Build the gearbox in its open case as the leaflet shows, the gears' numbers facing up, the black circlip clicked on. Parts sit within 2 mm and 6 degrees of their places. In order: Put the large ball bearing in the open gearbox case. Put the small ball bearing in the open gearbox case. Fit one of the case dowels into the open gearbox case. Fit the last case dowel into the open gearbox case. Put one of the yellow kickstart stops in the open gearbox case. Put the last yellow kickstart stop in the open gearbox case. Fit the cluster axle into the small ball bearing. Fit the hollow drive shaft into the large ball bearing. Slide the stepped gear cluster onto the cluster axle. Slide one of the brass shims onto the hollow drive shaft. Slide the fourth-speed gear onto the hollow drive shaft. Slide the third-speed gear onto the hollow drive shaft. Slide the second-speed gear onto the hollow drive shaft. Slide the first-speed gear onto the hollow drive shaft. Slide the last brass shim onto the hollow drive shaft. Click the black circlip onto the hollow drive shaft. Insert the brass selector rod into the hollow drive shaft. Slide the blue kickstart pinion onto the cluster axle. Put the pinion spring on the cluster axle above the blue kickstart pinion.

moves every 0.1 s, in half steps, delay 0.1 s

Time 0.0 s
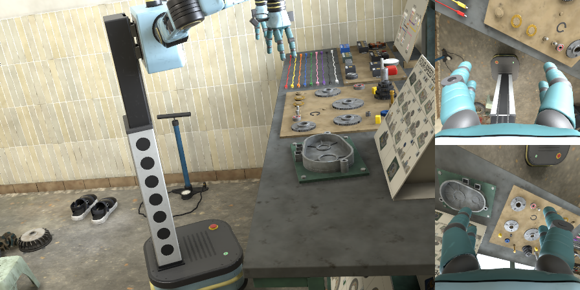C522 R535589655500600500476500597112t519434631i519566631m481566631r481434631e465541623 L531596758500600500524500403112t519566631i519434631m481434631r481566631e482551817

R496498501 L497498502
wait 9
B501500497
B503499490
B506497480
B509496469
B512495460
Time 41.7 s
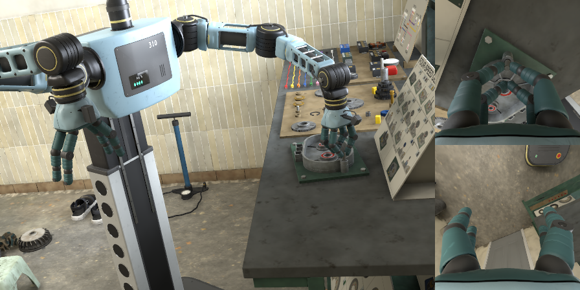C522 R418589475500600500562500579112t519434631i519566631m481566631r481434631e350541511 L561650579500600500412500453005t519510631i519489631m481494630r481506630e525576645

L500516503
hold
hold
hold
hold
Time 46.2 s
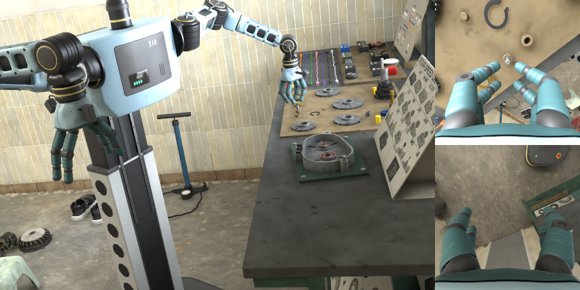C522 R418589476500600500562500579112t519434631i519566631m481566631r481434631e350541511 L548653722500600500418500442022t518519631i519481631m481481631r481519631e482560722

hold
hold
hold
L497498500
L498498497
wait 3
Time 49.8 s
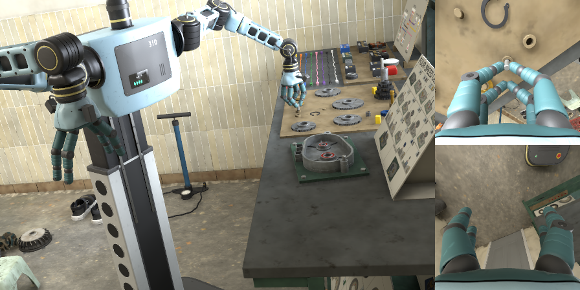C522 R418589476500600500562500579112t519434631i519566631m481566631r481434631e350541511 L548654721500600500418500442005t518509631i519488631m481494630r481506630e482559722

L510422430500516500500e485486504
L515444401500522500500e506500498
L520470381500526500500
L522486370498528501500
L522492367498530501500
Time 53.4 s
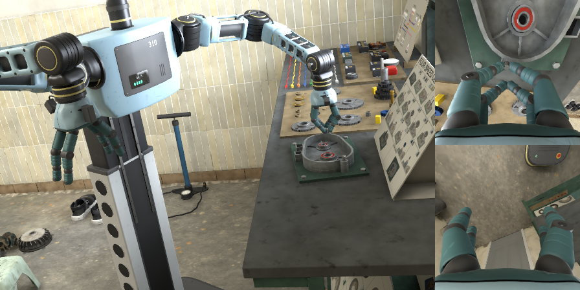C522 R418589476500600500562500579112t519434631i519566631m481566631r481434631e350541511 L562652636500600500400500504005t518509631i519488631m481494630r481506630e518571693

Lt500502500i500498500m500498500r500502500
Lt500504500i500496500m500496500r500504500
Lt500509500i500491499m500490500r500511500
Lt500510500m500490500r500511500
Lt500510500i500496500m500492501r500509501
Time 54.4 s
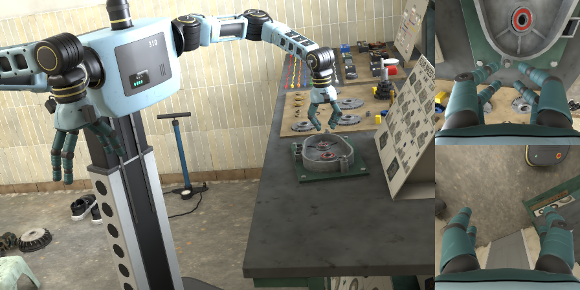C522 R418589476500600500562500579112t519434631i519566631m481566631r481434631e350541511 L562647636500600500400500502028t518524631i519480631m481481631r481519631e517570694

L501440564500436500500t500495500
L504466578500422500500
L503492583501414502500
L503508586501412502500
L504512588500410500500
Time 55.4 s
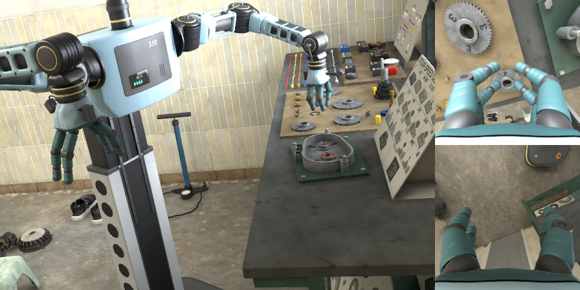C522 R418589476500600500562500579112t519434631i519566631m481566631r481434631e350541511 L564644669500600500459500409023t518520631i519480631m481481631r481519631e504564709

L503516586500412500500
L503514586502412499500
L504514578502422499500
Re498500501 L502510566502434499500e486502511
L500508546500454500500
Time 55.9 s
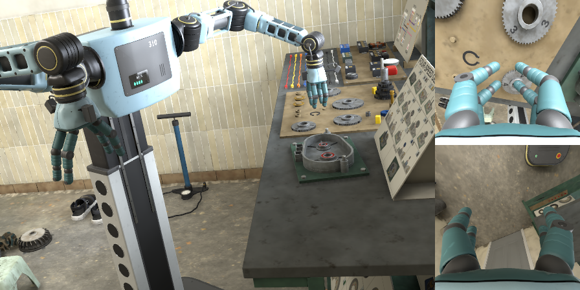C522 R418589476500600500562500579112t519434631i519566631m481566631r481434631e350541511 L565647686500600500517500401023t518520631i519480631m481481631r481519631e500562713

L499502526500474500500
hold
L498500504
hold
hold
B501502500
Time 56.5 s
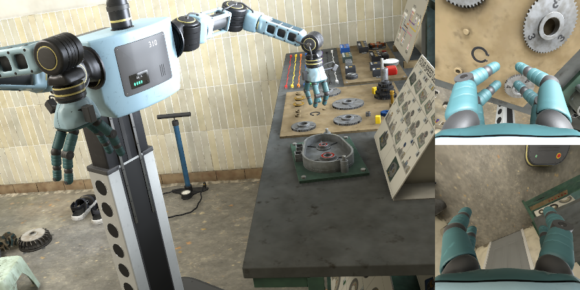C522 R418589476500600500562500579112t519434631i519566631m481566631r481434631e350541511 L565648689500600500528500404023t518520631i519480631m481481631r481519631e499563713

B502509500
B504520500
B507530500
B510539500
B512547500
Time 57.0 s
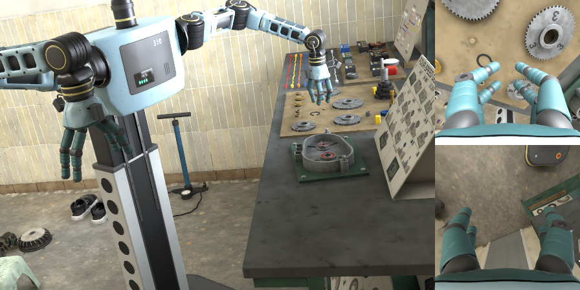C522 R425589482500600500562499579112t519434631i519566631m481566631r481434631e360540518 L573647695500600500528500404023t518520631i519480631m481481631r481519631e509563721

B513553500
B514558500
B514561500
B514561500
B514560500
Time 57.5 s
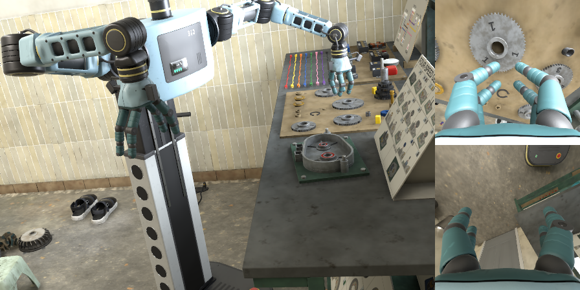C522 R451589502500600500562500579112t519434631i519566631m481566631r481434631e385541539 L598648715500600500528500404023t518520631i519480631m481481631r481519631e534563741

B514558500
B513554500
B512547500
B510540500
B507531500
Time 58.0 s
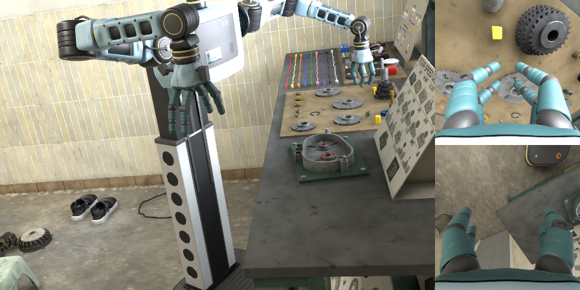C522 R475589521500600500562500579112t519434631i519566631m481566631r481434631e408541556 L622648734500600500528500404023t518520631i519480631m481481631r481519631e557563759

B505521500
B502510500
hold
hold
hold
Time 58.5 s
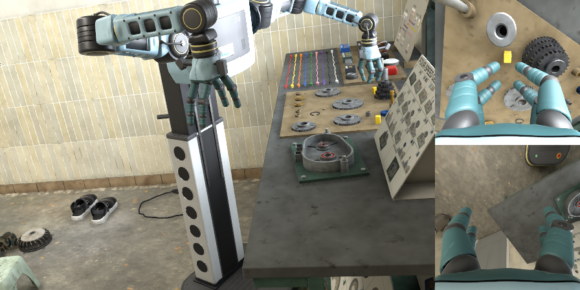C522 R480589525500600500562500579112t519434631i519566631m481566631r481434631e412541560 L627648738500600500528500404023t518520631i519480631m481481631r481519631e561563763

hold
hold
hold
hold
hold
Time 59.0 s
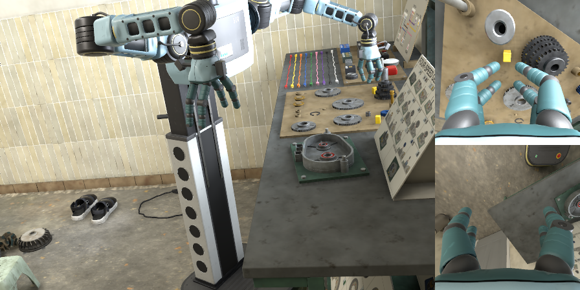C522 R480589525500600500562500579112t519434631i519566631m481566631r481434631e412541560 L628648738500600500528500404023t518520631i519480631m481481631r481519631e561563763

hold
hold
hold
L498510501
L500522503
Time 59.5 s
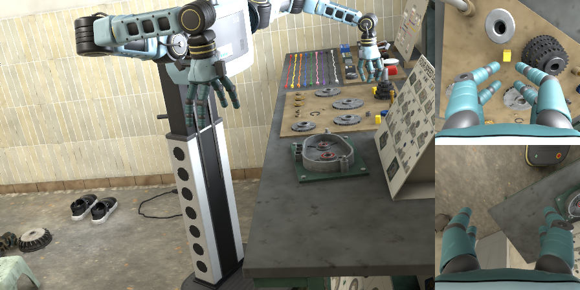C522 R480589525500600500562500579112t519434631i519566631m481566631r481434631e412541560 L627648738500600500528500404023t518520631i519480631m481481631r481519631e561563763

L500528503
L500528500
L500518500
hold
L498502501
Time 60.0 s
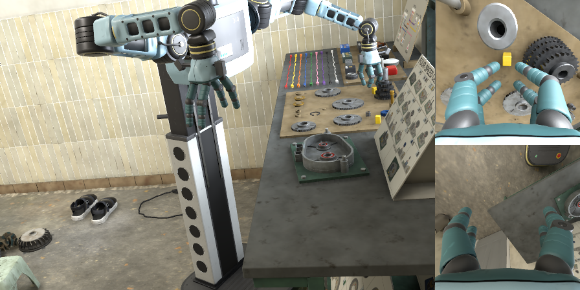C522 R480589525500600500562500579112t519434631i519566631m481566631r481434631e412541560 L628653738500600500528500404023t518520631i519480631m481481631r481519631e563564761

hold
hold
L497510502493502498500
L496522505486504495500
L496530505484504495500
L496528505486502495500
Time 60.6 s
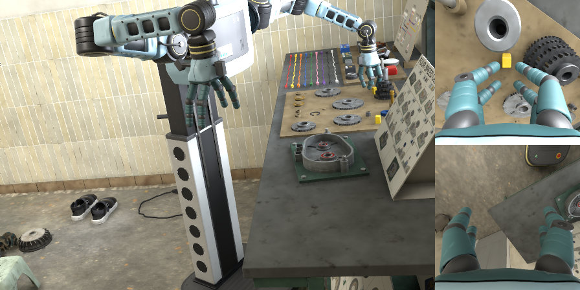C522 R480589525500600500562500579112t519434631i519566631m481566631r481434631e412541560 L628656739501600494526494404023t518520631i519480631m481481631r481519631e563564762

L498522504
L498514501495500496500
L498508501
hold
hold
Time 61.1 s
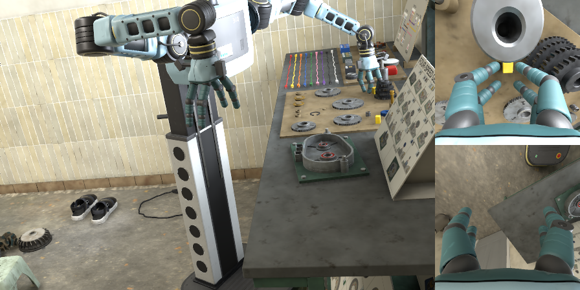C522 R480589525500600500562500579112t519434631i519566631m481566631r481434631e412541560 L628659739503599490526490404023t518520631i519480631m481481631r481519631e563564762

hold
Lt500496500i500505500m500505500r500495500
hold
Lt500496500m500505500r500494500
Lt500496500i500505500m500505500r500494500
Lt500496500i500505500m500505500r500494500
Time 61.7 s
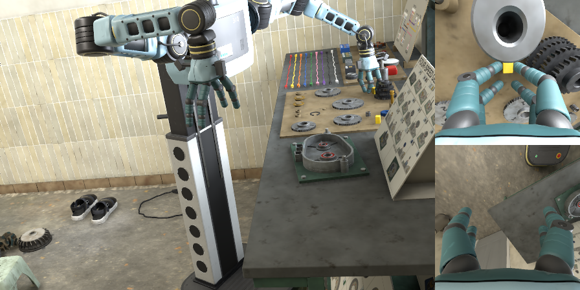C522 R480589525500600500562500579112t519434631i519566631m481566631r481434631e412541560 L628659739503599490526490404014t518515631i519485631m481486631r481513631e563564762

Lt500501500i500499500m500505500r500494500
Lt500501500i500499500m500505500r500494500
Lm500505500r500495500
Lm500505500
Lt500496499i500506498m500504498r500495498
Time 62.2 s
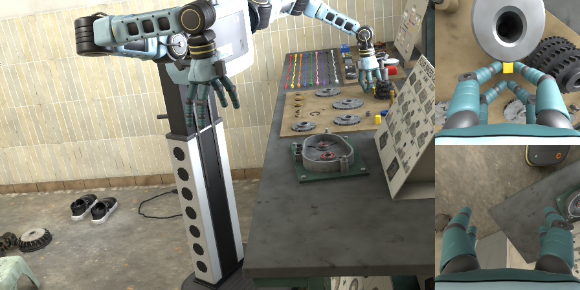C522 R480589525500600500562500579112t519434631i519566631m481566631r481434631e412541560 L628659739503599490526490404015t518516631i519484631m481492632r481506632e563564762

Lt500493497i500511496m500509495r500490495
Lt500490496i500515494m500513493r500486492
L496494501m500512494r500487493
L488486501
L475482504
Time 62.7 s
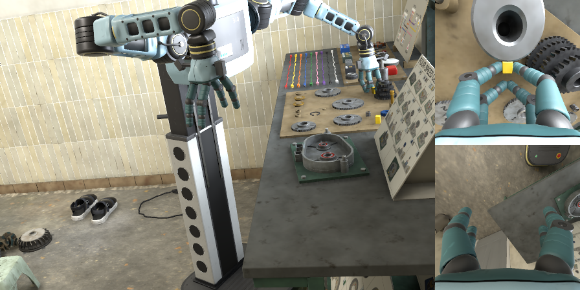C522 R480589525500600500562500579112t519434631i519566631m481566631r481434631e412541560 L627659739503599490526490404011t518513630i519486631m481493631r481505631e562564762

L456486505
L443494508
L437498510
L446504508
L464512505
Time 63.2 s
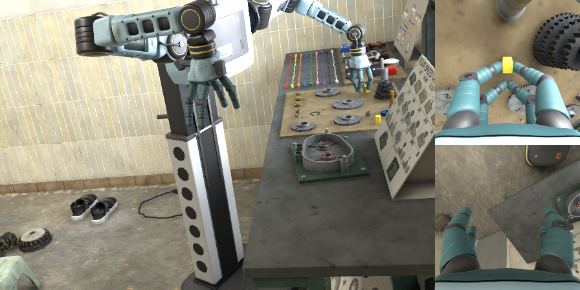C522 R480589525500600500562500579112t519434631i519566631m481566631r481434631e412541560 L617657740504599491526490404011t518513630i519486631m481493631r481505631e555560767

L480514503
hold
hold
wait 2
Lt500494499i500511496m500509496r500491496
Lt500498500i500504499m500503499r500497499
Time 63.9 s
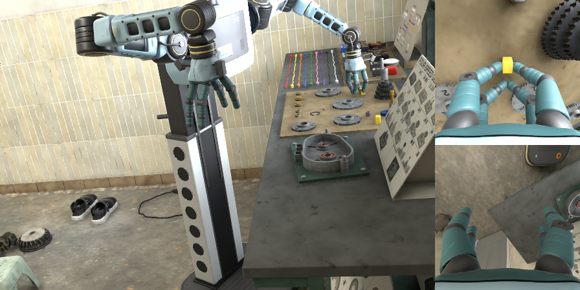C522 R480589525500600500562500579112t519434631i519566631m481566631r481434631e412541560 L615659741503599490526490404011t518513630i519486631m481493631r481505631e554560767

Lt500501500i500499500m500499500r500501500
Lt500503500i500497500m500497500r500503500
Lt500505500i500495500m500495500r500505500
Lt500513500i500488500m500484500r500517500
Lt500509500i500492500r500516500
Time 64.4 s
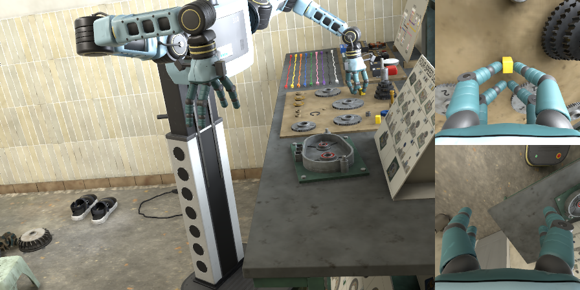C522 R480589525500600500562500579112t519434631i519566631m481566631r481434631e412541560 L615659741503599490526490404020t518518631i519482631m481489631r481509631e554560767

Lt500504500r500513500
hold
hold
L497500500500502500500
L497498502503514500500
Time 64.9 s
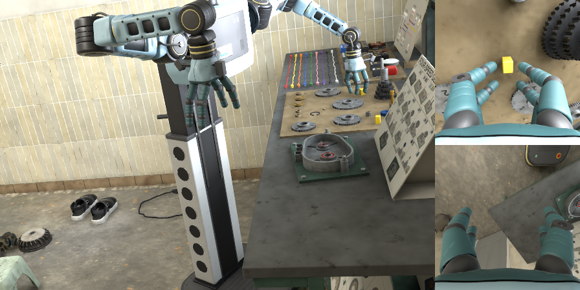C522 R480589525500600500562500579112t519434631i519566631m481566631r481434631e412541560 L615659741503599490526490404033t518525631i519475631m481476631r481524631e554560767

L496498505504530502500
L497498510508552501500
L498498511510570500500
L500498513512584499500e504508499
L500498513512590499500
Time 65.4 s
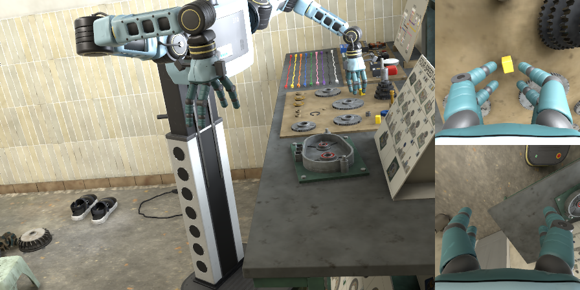C522 R480589525500600500562500579112t519434631i519566631m481566631r481434631e412541560 L615659742500600494496494400033t518524631i519475631m481476631r481525631e555560766

L502498513509592498500
L504498515506594498500
L507498512503594498500
L508500511502594499500
L510500510502592499500
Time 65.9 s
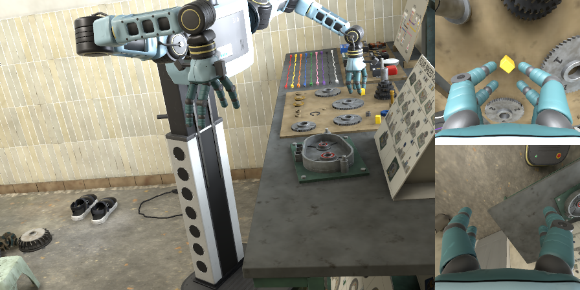C522 R480589525500600500562500579112t519434631i519566631m481566631r481434631e412541560 L616659745500600499435499424033t518524631i519475631m481476631r481525631e556561766

L510500510502590499500
L509500506500578500500
L506500505500562500500
L504500502500540500500
hold
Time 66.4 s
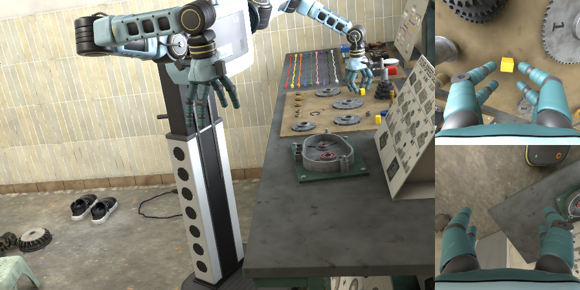C522 R480589525500600500562500579112t519434631i519566631m481566631r481434631e412541560 L618659746500600500405500470033t518524631i519475631m481476631r481525631e557561765

hold
L498498501
hold
hold
Lt500495500i500505500m500505500r500494500
hold
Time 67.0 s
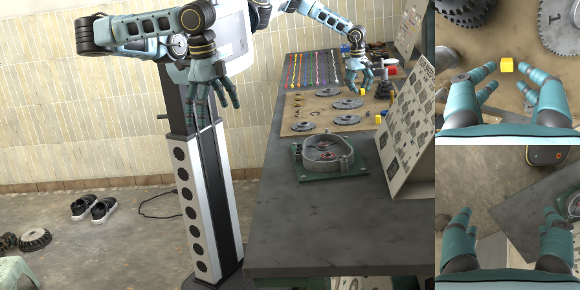C522 R480589525500600500562500579112t519434631i519566631m481566631r481434631e412541560 L618659746500600500403500476031t518523631i519476631m481477631r481524631e558561765

Lt500495500i500506500m500505500r500494500
Lt500495500i500506500m500505500r500494500
Lt500495500i500506500m500505500r500494500
Lt500495500i500506500m500505500r500494500
Lt501500500i500501500m500505500r500494500
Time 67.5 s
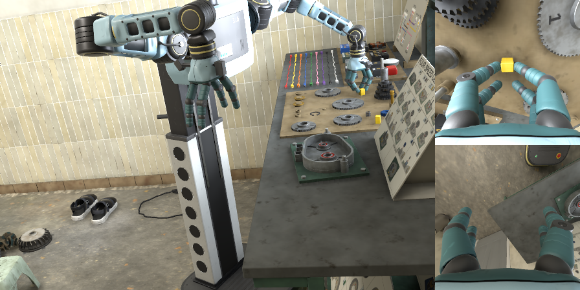C522 R480589525500600500562500579112t519434631i519566631m481566631r481434631e412541560 L618659746500600500403500476017t518516631i519483632m481484631r481514631e558561765

Lm500505500r500494500
Lm500505500r500494500
Lm500505500r500494500
Lm500505500r500495500
Lm500505500
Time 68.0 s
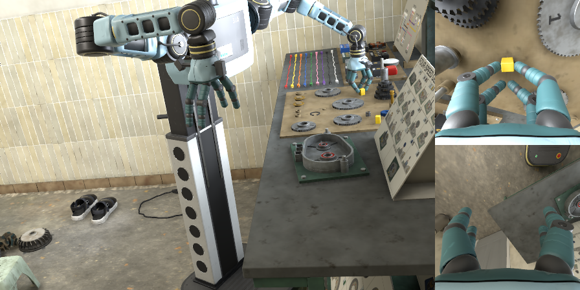C522 R480589525500600500562500579112t519434631i519566631m481566631r481434631e412541560 L618659746500600500403500476018t519517631i519483632m481491631r481506632e558561765

Lt499499499i500503499m500501499r500498499
Lt499495498i500508497m500505497r500493496
Lt500492497i500513495m500510495r500489494
Lt500491497i500515494m500513494r500487493
L495488494500498500500i500514495
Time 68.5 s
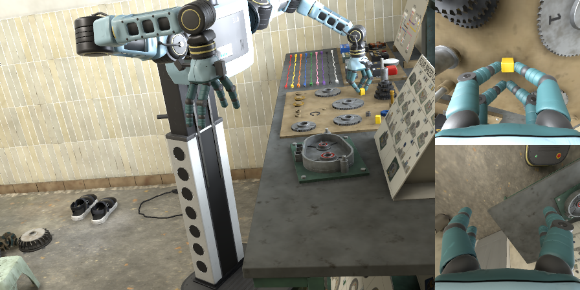C522 R480589525500600500562500579112t519434631i519566631m481566631r481434631e412541560 L618659746500600500403500476015t519516630i519485631m481493630r481504630e558561765

L490466480500494500500e481496512
L479452453500488500500
L468450419499480498500
L458458391500474500500
L448466376500468500500
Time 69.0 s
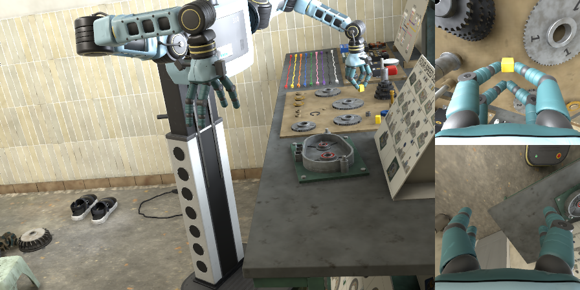C522 R480589525500600500562500579112t519434631i519566631m481566631r481434631e412541560 L614651735500600500406500466015t518516630i519485631m481493630r481504630e554560767

L443472372498466501500
L439474370498466501500
L438476372498466501500
L434476374498466501500
L432474374498466501500
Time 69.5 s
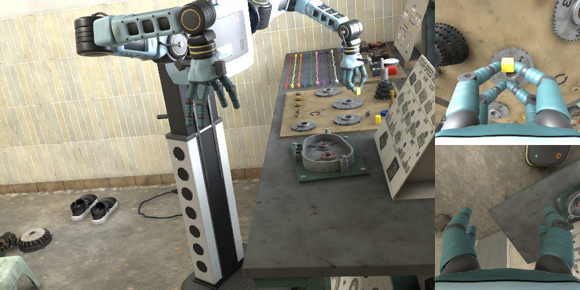C522 R480589525500600500562500579112t519434631i519566631m481566631r481434631e412541560 L602646708500600500417500445015t518516630i519485631m481493630r481504630e559561764

L430474375498466501500
L427474377498466501500
L425474378498464501500
L422474381499464498500
L420474382499464498500e569526422
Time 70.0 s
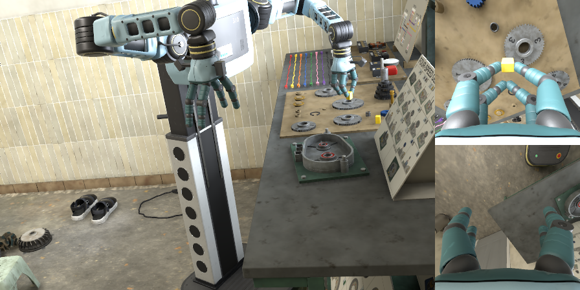C522 R480589525500600500562500579112t519434631i519566631m481566631r481434631e412541560 L587641683500600500433500426015t518516630i519485631m481493630r481504630e570566755

L419476383498466501500
L416474386498466501500i499513495
L414474387498466501500i499513495
L411474389498466501500i499513495
L409474391498466501500i499513495
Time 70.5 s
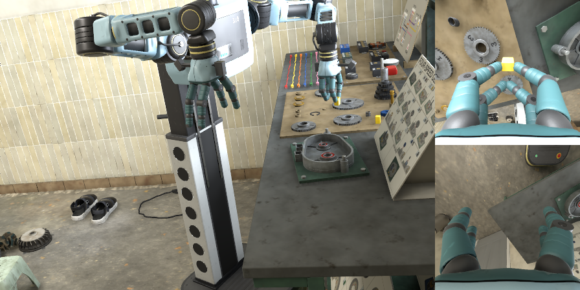C522 R480589525500600500562500579112t519434631i519566631m481566631r481434631e412541560 L570636659500600500453501412015t518516630i519485631m481493630r481504630e584572733

L406474393498466501500i498513495
L404476394500464500500i498513495
L401474397500464500500i498513495e512512350
L401474399497466500500i498513495
L398474402497466500500i498513495
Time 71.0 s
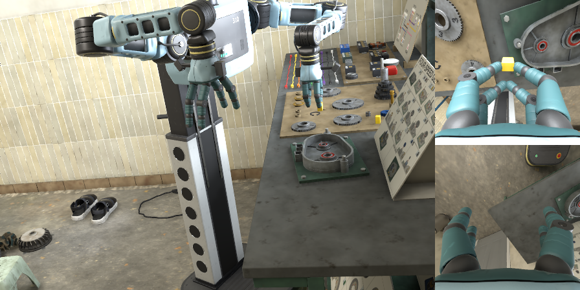C522 R480589525500600500562500579112t519434631i519566631m481566631r481434631e412541560 L551630636500600501476501403015t518516630i519485631m481493630r481504630e589576702

L401490407497468500500i498513495
L403516413498468501500i498513495
L424554433498476501500i498513495
L450590458498484501500i498513495
L477606483i498513495
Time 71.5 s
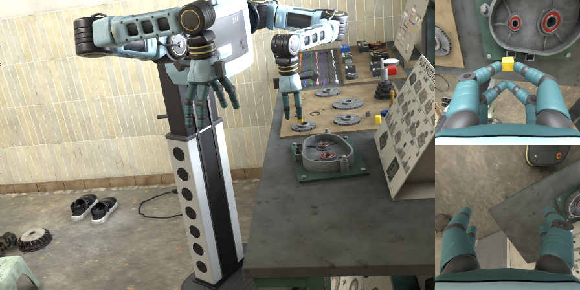C522 R480589525500600500562500579112t519434631i519566631m481566631r481434631e412541560 L533636619500600501495502400015t518516630i519485631m481493630r481504630e581581679

L493600498i498513495
L498574504i498513495
L501544504i498513495
L501520504497500500500i498513495
Li498513495
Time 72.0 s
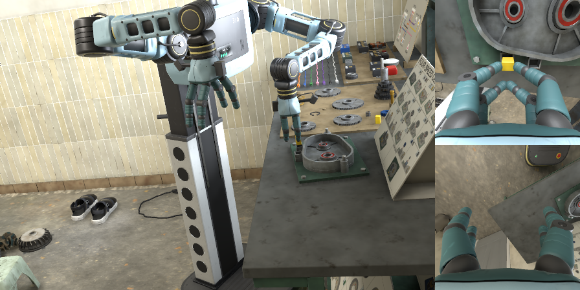C522 R480589525500600500562500579112t519434631i519566631m481566631r481434631e412541560 L532650619500600501496501400015t518516630i519485631m481493630r481504630e579587678

Li497513495
Li497513495
Li497513495
Li497513495
L501498504i497513495
Li497513495
Li497513495
Li497513495
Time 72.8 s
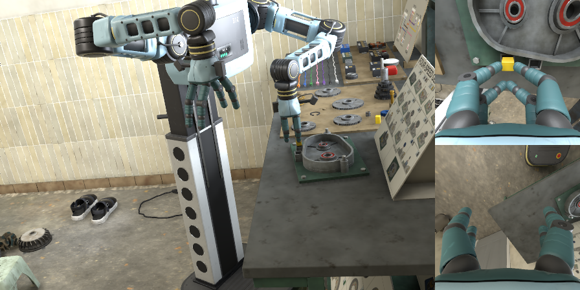C522 R480589525500600500562500579112t519434631i519566631m481566631r481434631e412541560 L533650619500600500496500400015t518516630i519485631m481493630r481504630e579587679

Li497513495
Li497513495
Li497513495
Li497513495
L501498504i497513495
Li497513495
L501502504i497513495
L500508503i496513495
L500514503i496513495
L500516503i496513495
L500516503i496513495
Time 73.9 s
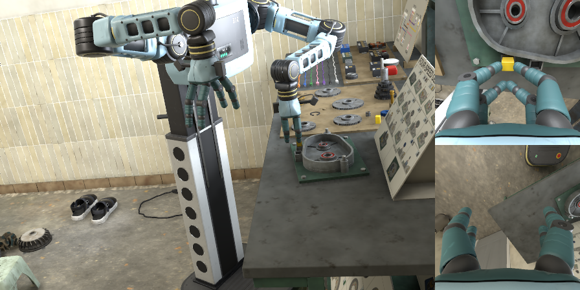C522 R480589525500600500562500579112t519434631i519566631m481566631r481434631e412541560 L533652619500600500496500400015t518516630i519485631m481493630r481504630e579588679

L500514503i496513495
Li496513495
Li496513495
Li496513495
Li496513495
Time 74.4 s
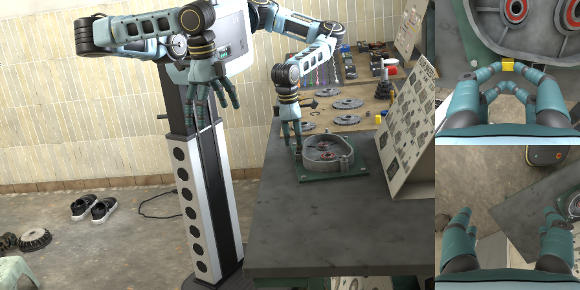C522 R480589525500600500562500579112t519434631i519566631m481566631r481434631e412541560 L533654619500600500496500400015t518516630i519485631m481493630r481504630e579589679

Li496513495
Li496513495
Lt500496499i498507498m500506498r500494498
Lt500499500i500499500m500499500r500499500
Lt500502500i500498500m500498500r500502500
L500500503t500504500i500496500m500496500r500504500
Lt500508500i500493500m500488500r500513500
Lt500507500i500494500m500488500r500515500
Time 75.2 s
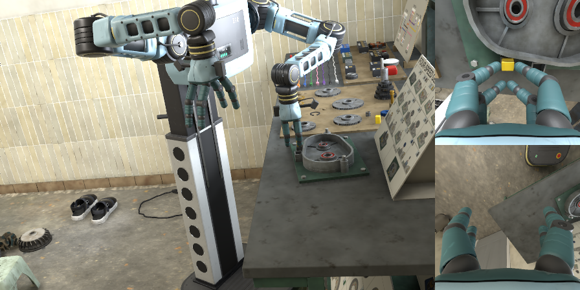C522 R480589525500600500562500579112t519434631i519566631m481566631r481434631e412541560 L533654619500600500496500400024t518521631i519480631m481488631r481509631e579589680

Lt500502500i500498500
Lt500498500r500507500
L500486503t500498500
L502462503m500499500
L514436509500502500500
